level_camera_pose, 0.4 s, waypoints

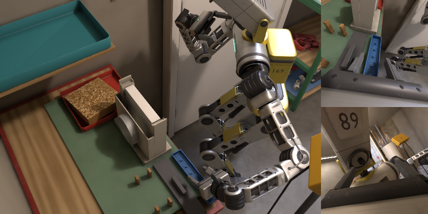R 238 842 1071, 66 -35 -67, -59 32 -74, 110. L 140 1127 576, -45 57 69, 84 0 55, 59. Base. Camera 1197, 0 78 62, 100 0 0
R559710518566465433441532426110 L535782394455557569584500555059 B500500500

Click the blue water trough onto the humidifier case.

L532792399455557569584500555059
